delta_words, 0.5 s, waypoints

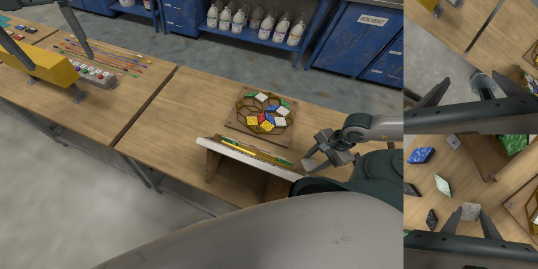R 460 679 295, -1 100 0, -24 0 97, 53. L -359 266 402, 0 100 0, 94 0 34, 128. Base. Head -20 57. Camera 736, 0 84 54, 100 0 0

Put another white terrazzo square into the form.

R left 31 up 25 away 193 cw 8 close 10 L away 1 B500500500 E500500
